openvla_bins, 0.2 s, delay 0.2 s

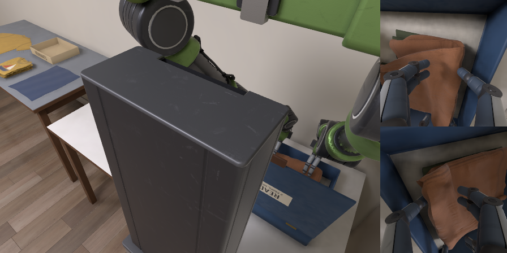R 535 192 1116, -22 87 44, -68 19 -71, 53, tips 0 -36 146, 12 34 147, -12 34 147. L 398 119 1191, -14 82 55, 60 -37 71, 53, tips 0 36 145, 12 -34 146, -12 -35 146. Base. Camera 965, 2 -74 -67

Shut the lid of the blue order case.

130 121 125 125 128 129 107 128 128 128 128 128 128 128 128 128 130 121 125 126 126 130 107 128 128 128 128 128 128 128 128 128 128 128 128
